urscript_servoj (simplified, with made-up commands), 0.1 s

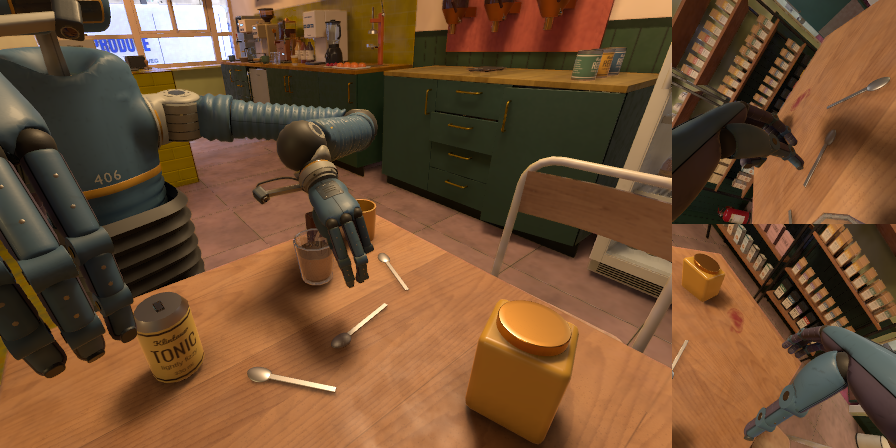R joints 99 40 -58 101 -118 99 -130, 810 -206 1091, 0 0 -100, 100 0 0, 116, tips 15 -27 139, 23 111 142, 6 111 142, -11 111 137. L joints 90 47 -75 118 41 -63 45, 795 113 899, 37 -1 -93, -82 47 -33, 17, tips 15 -26 144, 24 -58 142, 7 -58 142, -9 -32 70. Torso joints 219. Camera 1069 -223 1225, -58 66 -48, 76 65 -4
right: servoj([1.7205, 0.7065, -1.0051, 1.7593, -2.0547, 1.7341, -2.2768])
right: rq_move(0)
right: set_thumb([0.015, -0.027, 0.139])
right: set_index([0.023, 0.111, 0.142])
right: set_middle([0.006, 0.111, 0.142])
right: set_ring([-0.011, 0.111, 0.137])
left: servoj([1.5681, 0.8230, -1.3104, 2.0514, 0.7233, -1.0962, 0.7846])
left: rq_move(217)
left: set_thumb([0.015, -0.026, 0.144])
left: set_index([0.024, -0.058, 0.142])
left: set_middle([0.007, -0.058, 0.142])
left: set_ring([-0.009, -0.032, 0.070])
set_torso([0.219])

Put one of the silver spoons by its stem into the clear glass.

left: servoj([1.5559, 0.7753, -1.2997, 1.9970, 0.7411, -1.1837, 0.8846])
left: set_thumb([0.015, -0.025, 0.144])
left: set_index([0.024, -0.058, 0.143])
